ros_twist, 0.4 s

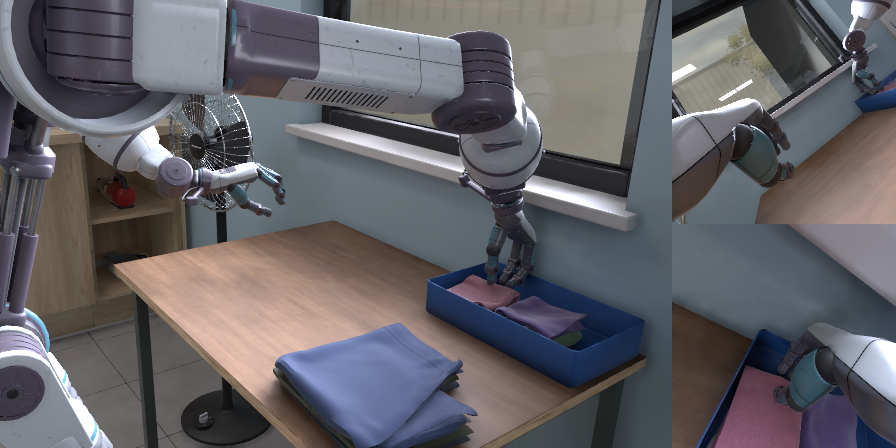R 867 -149 75, -28 3 -96, 95 -11 -28, 24, tips 22 36 153, 30 80 154, 6 80 155. L 590 367 156, 69 -16 -71, -67 24 -70, 23, tips 21 -36 153, 30 -79 155, 6 -80 154. Base. Camera -205 -988 619, 56 77 -31, 81 -59 2

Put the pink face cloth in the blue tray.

right_twist: {linear: {x: -0.026, y: 0.005, z: 0.112}, angular: {x: -0.02, y: -0.34, z: 0.10}}
right_gripper: {position: 0.024}
right_thumb: {thumb_x: 0.000, thumb_y: 0.000, thumb_z: 0.000}
right_index: {index_x: 0.000, index_y: 0.000, index_z: 0.000}
right_middle: {middle_x: 0.000, middle_y: 0.000, middle_z: 0.000}
left_twist: {linear: {x: 0.000, y: 0.000, z: 0.000}, angular: {x: 0.00, y: 0.00, z: 0.00}}
left_gripper: {position: 0.023}
left_thumb: {thumb_x: 0.000, thumb_y: 0.000, thumb_z: 0.000}
left_index: {index_x: 0.000, index_y: 0.000, index_z: 0.000}
left_middle: {middle_x: 0.000, middle_y: 0.000, middle_z: 0.000}
cmd_vel: {linear: {x: 0.000, y: 0.000}, angular: {z: 0.000}}
